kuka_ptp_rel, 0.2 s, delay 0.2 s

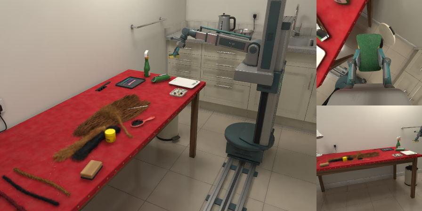R joints 3 97 77 77 17 -74 -38, 749 31 904, 39 26 -88, 56 -83 0, 43. Torso joints 540. Base. Camera -279 2167 1539, 44 -78 -44, -87 -48 -2

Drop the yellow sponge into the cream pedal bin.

PTP_REL {A1 -0.24, A2 -2.05, A3 -1.1, A4 -1.1, A5 -0.51, A6 2.44, A7 1.11}
GRIP(41.2)
